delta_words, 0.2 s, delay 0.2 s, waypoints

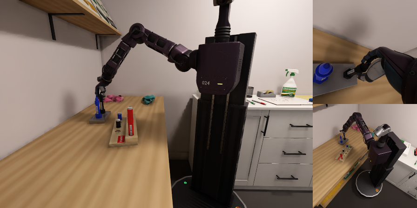R -358 218 932, 0 100 1, -84 0 55, 30, tips 13 18 104, 20 60 105, 5 60 105, -8 35 51, -18 33 47. Base. Camera 1146, 0 27 96, 100 0 0

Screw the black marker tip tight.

R down 1 near 1 ccw 50 close 1t499500500i500498500m500501500r500499504l500500501 B500500500
